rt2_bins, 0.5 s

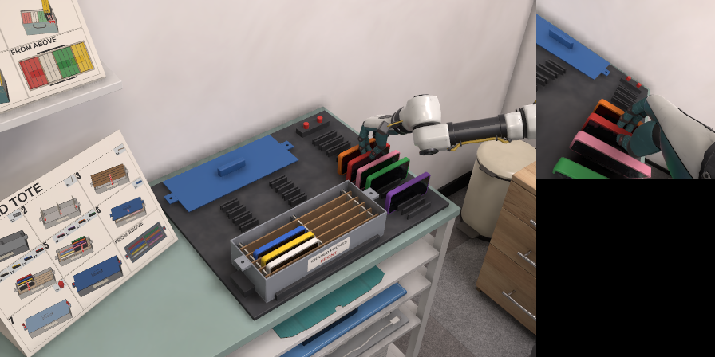R 377 -670 82, 13 -2 -99, 50 -86 8, 6, tips 15 36 124, 25 57 125, 5 58 124, -10 41 58, -21 41 53. Base. Camera 720 555 1106, -5 -74 -67, -100 7 -1

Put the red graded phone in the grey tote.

0 133 131 146 128 128 128 255 128 128 128 128 128 128 128 128 128 128 128 128 130 126 130 128 128 128
